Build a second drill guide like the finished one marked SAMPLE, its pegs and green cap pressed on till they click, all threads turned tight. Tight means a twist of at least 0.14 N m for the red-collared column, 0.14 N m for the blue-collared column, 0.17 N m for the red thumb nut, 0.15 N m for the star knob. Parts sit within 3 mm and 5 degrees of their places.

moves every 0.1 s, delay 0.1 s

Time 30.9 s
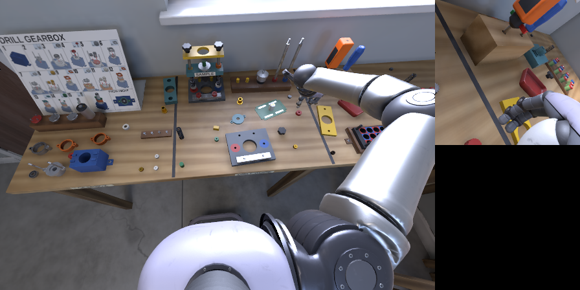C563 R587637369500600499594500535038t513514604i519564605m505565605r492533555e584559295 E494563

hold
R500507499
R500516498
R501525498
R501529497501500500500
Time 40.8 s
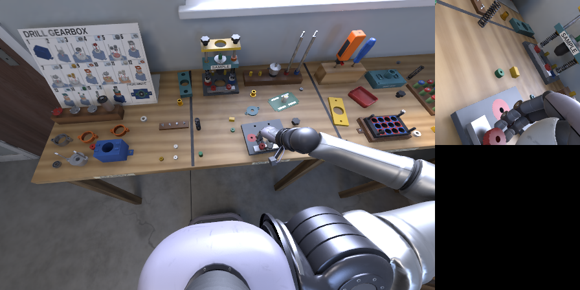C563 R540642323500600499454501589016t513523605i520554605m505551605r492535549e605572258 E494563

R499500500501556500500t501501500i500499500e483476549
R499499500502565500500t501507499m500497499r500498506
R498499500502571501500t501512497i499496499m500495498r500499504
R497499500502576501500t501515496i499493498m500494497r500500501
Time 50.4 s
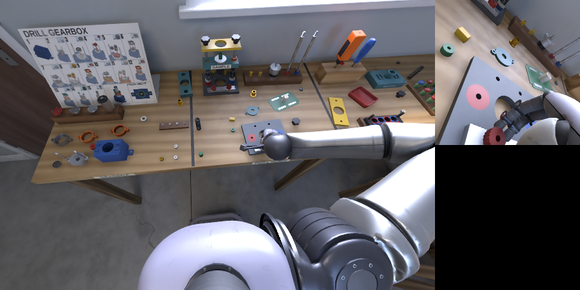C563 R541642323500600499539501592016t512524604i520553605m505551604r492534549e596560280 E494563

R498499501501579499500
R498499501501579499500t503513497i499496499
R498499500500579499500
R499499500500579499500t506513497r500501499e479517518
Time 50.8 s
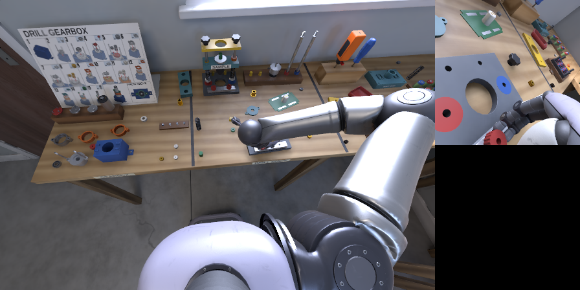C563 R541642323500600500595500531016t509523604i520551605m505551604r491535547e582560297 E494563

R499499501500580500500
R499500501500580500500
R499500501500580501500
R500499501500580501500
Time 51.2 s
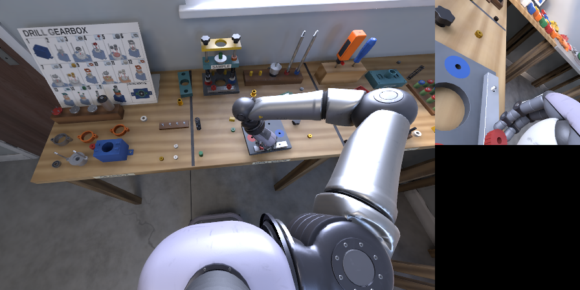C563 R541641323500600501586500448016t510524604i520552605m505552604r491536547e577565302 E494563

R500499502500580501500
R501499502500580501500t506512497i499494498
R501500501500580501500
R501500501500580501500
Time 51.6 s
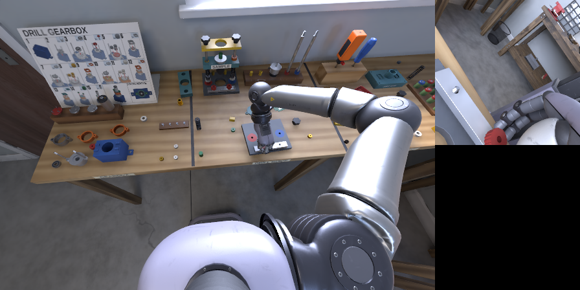C563 R540641323500600501517501401016t511524604i520553605m505553604r491536547e580568299 E494563

R501500501500580501500
R501499501500580501500
R502499501500581501500
R502499500500581501500
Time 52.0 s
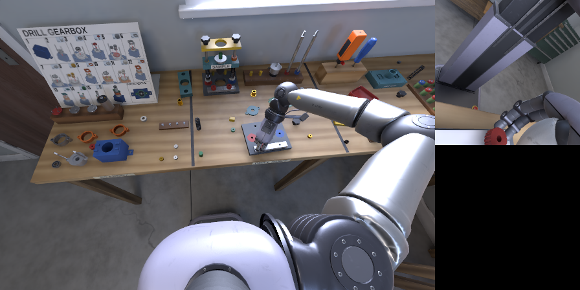C563 R540642323501600501436502423016t512525604i520553605m505552604r491536547e590569289 E494563

R502500500500581502500
R501500500501580502500
R501499500501573502500
R500499499501563502500t505510497i498491498m500495498
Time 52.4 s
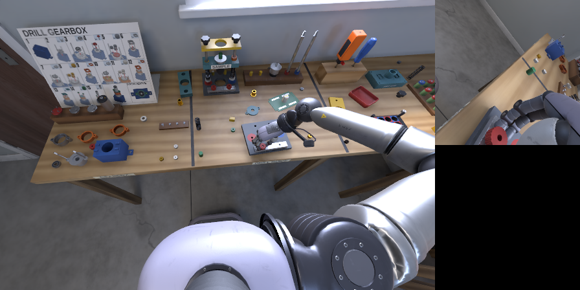C563 R541642323502600500400502499016t512525604i520554605m505553604r491536547e601569272 E494563

R499499499501545503500
R499499499501526502500
hold
hold
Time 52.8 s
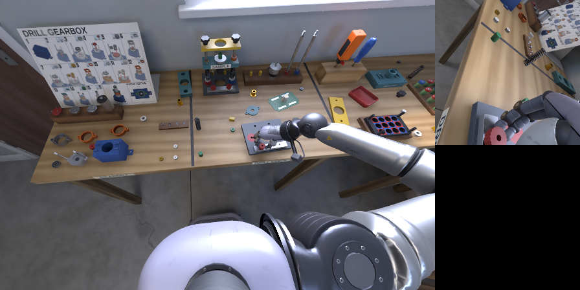C563 R540642323501600500410501544016t513525604i520554606m505552604r491536547e604571261 E494563

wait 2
Rt503509498i499492498m500497499
Rt501504499i500497499m500498500
Rt500499500i500501500m500501500
Rt500498500i500502500m500502500
Rt500497500i500503500m500503500
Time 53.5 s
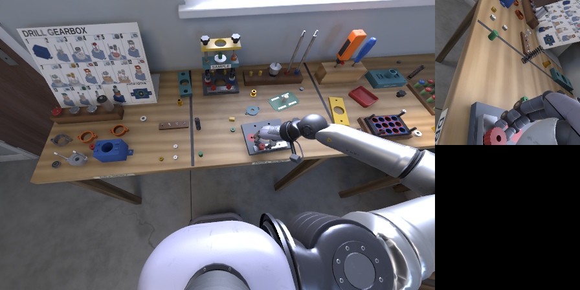C563 R540642323501600500411501546018t513523604i520555606m505553605r491536547e605571260 E494563

Rt501496500i500504500m500504500
Rt500494500i500507500m500507500r500499503
Rm500507500r500499504
R499499501r500500505
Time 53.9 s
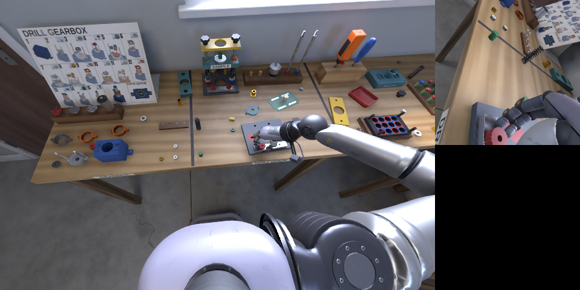C563 R540642323501600500411500546029t513519604i520561606m505559605r491535548e605571260 E494563

Rr500499505
Rr500499504
R499500500500490500500r500499503
R499500500500476500500r500500502
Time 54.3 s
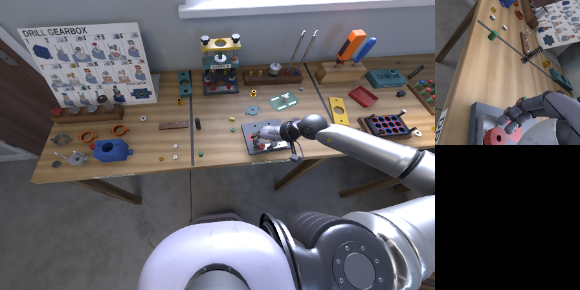C563 R540642323500600500411500546034t513517604i520563606m505563605r491534554e605571260 E494563

R499500500500457500500i500499499
R499499501500441500500
R498499501500429500500m500500501
R498498500500424501500
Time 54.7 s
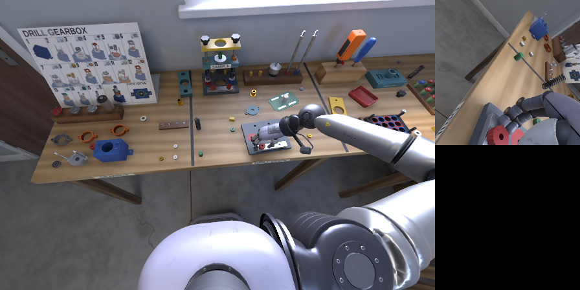C563 R541642323502600500400502501033t513516604i520562605m505563605r491534555e602570268 E494563

R497498500499421501500
R498498500499421501500
R498498500499421501500
R499499499499421500500e466508539
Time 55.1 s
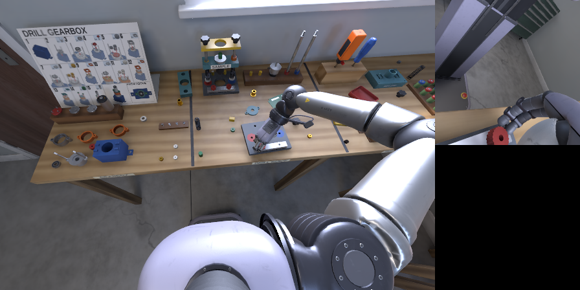C563 R540642323501600501433501425033t513516604i520562605m505563606r491534555e593567286 E494563

R499499499499421500500
R499499499500422500500
R499499500500422500500
R499499500500422499500
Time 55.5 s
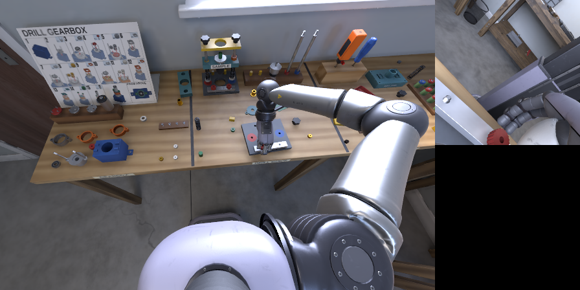C563 R540642323500600501514501401033t513516604i520562605m505563606r491534555e582568297 E494563

R499499500500422499500e485492511
R499498500500422499500
R499498499500422499500
R499499499500421499500
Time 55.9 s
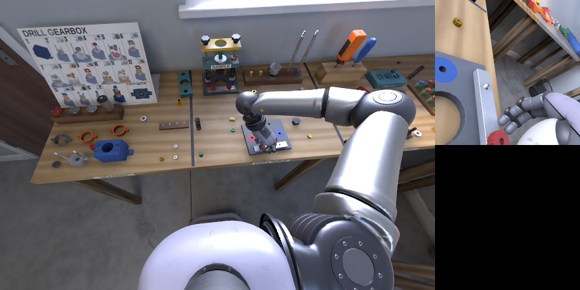C563 R541642323499600501584501446033t513516604i520562605m505563606r491534555e577566301 E494563

R499499499500421499500
R499499499500421499500e519488483
R499499499500422499500
R498499499500422499500
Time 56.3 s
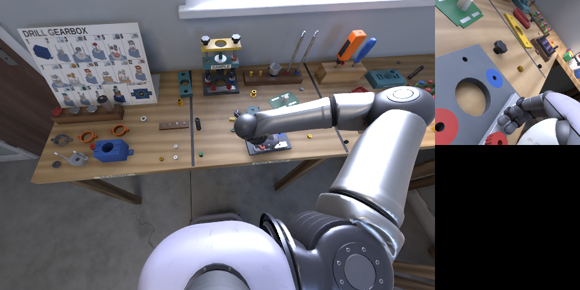C563 R541642323500600500596500529033t513516604i520562605m505563606r491534555e579562299 E494563

R498499499500422499500e545496452
R497498499500421499500
R498498498500424499500
R498498498501429500500
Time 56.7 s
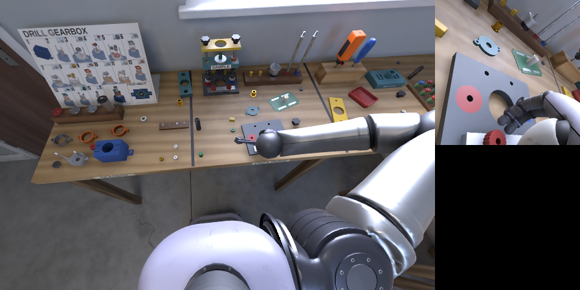C563 R541642323500600499541501591033t513516604i520562605m505563606r491534555e592560286 E494563

R498499498501435500500e533531427
R497499500501441500500
R496499501502450501500
R497498502502467501500
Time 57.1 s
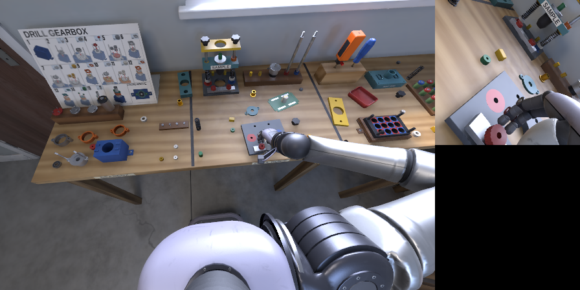C563 R541643323501600498472502596033t513516604i520562605m505563606r491534555e604567264 E494563

R497498502502482501500
hold
hold
hold
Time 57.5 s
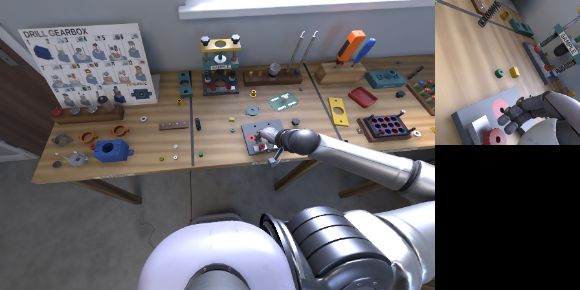C563 R540642323500600500452500588033t513516604i520562605m505563606r491534555e605572257 E494563

hold
Rt500505500i500496500m500494499
Rt500510501i500490501m500494500
Rt500507501
Rt500504500i500495500m500495500
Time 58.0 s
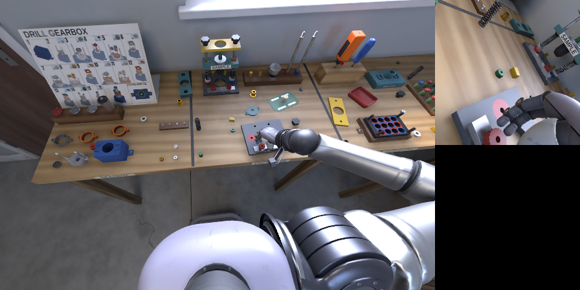C563 R540642323500600500452500588029t513519604i520560605m505560605r491534555e605572257 E494563

R499500500i500498499m500499499
Rt500507498i499496499m500497499
Rt501512496i499494498m500496498r500500497
Rt501514496i499493498m500495498
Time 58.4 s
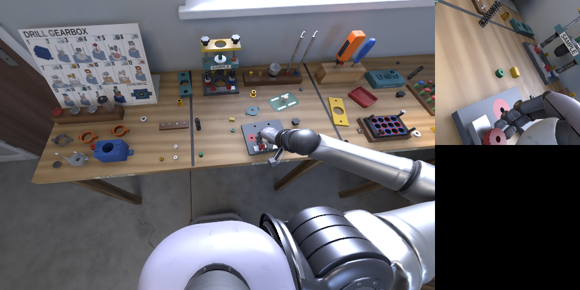C563 R540642323500600500452500588018t513523605i520554606m505555605r491534555e605572257 E494563

R499500500500504500500
R499500500500517499500i499492498m500497499r500500498
R500500499499533499500r500500498e494479526
R499500500500548499500r500500498
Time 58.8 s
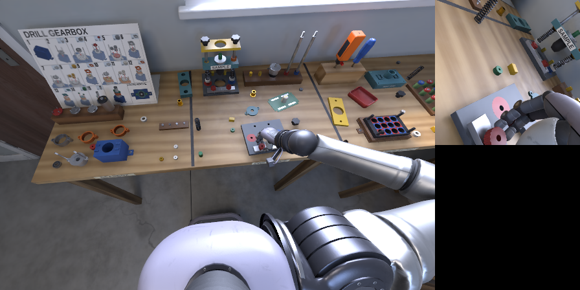C563 R540642323500600500460500592016t512525604i520555606m505553604r491534552e605572258 E494563

R499500501501558500500t502509498r500500498
R499500501502566501500t502510497i498491497r500501498e467475569
R498500501502572501500r500501498
R498500501502576501500t502512497r500501498
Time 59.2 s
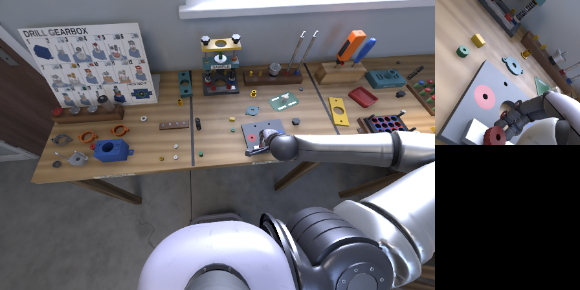C563 R541642323501600498521501598015t512525604i520554605m505552604r491535549e599561275 E494563

R498500501502578499500r500501498
R498499501501579499500e455508548
R499499501501579499500t505513496i499494499m500499500
R499499501500579499500
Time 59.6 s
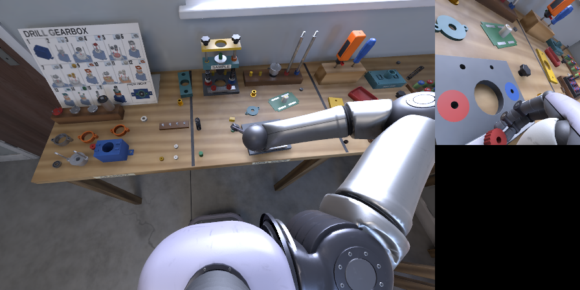C563 R541642323500600500587500549015t510524604i520552605m505551604r491536547e585560295 E494563

R499499501500580499500
R499500501500580500500e488515510
R500500501500580500500t507514496
R500500501500580500500
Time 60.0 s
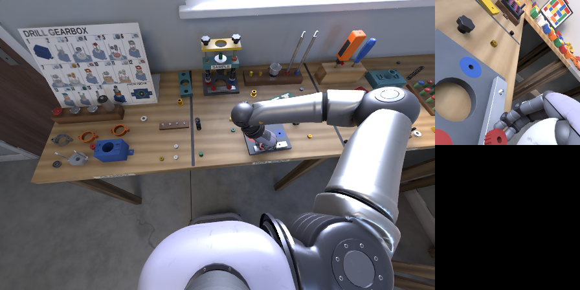C563 R541642323500600500594500466015t510524604i520553606m505552604r491536547e577564302 E494563

R501499501500580500500
R501500502500580500500
R502500502500580501500t507513497
R502500501500580501500
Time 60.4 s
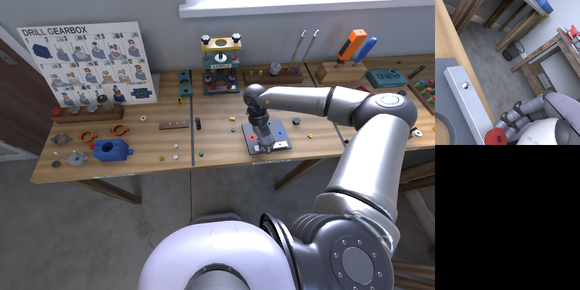C563 R540641323501600500536500407015t511525604i520553606m505552604r491536547e578567300 E494563

R502500501500580501500
R502500501500581500500
R502500500500581500500
R502500500501581501500
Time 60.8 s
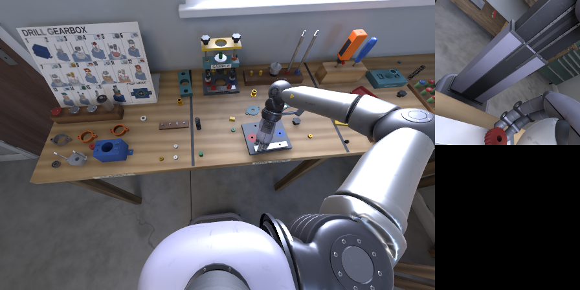C563 R540642323501600500452501412015t511525604i520554606m505553604r491536547e587569292 E494563

R502500500501581501500t507512497i499492497m500497499
R502500499501580501500
R502500499501580501500
R501499499501572502500
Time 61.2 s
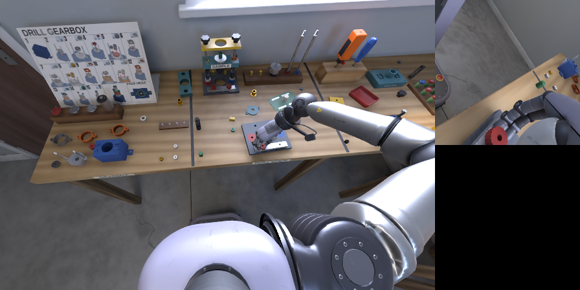C563 R541642323502600500402502479015t512526604i520555605m505553604r491536547e599569277 E494563

R500499498501562503500
R500499499501543503500
R499499499501525502500
hold
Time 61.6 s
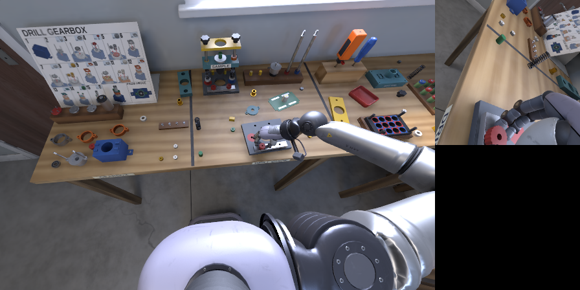C563 R541642323501600499409501541015t513526604i520555606m505553604r491536547e604571262 E494563

hold
hold
hold
Rt504509498
Rt502504499i499496499m500499499
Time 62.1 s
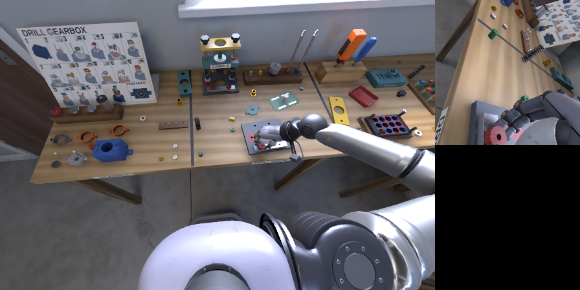C563 R540642323501600500411501547016t513525605i520555605m505553604r491536547e605571260 E494563

Rt500499500i500501500m500501500
Rt500498500i500502500m500502500
Rt501497500i500503500m500503500
Rt501496500i500504500m500504500
Rt500493500i500506500m500508501r500499503
Rr500498505
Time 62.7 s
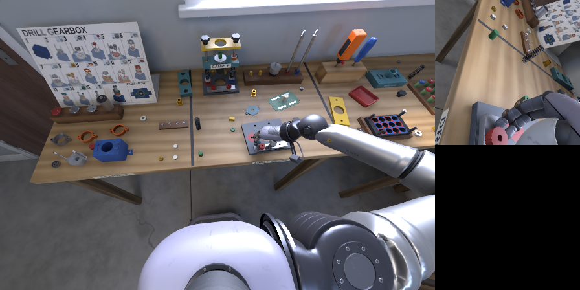C563 R540642323501600500412501547022t514522605i520558606m505556604r491536547e605571260 E494563

Rr500498506
Rr500499505
R499500500500499500500r500500504
R499500500500488500500
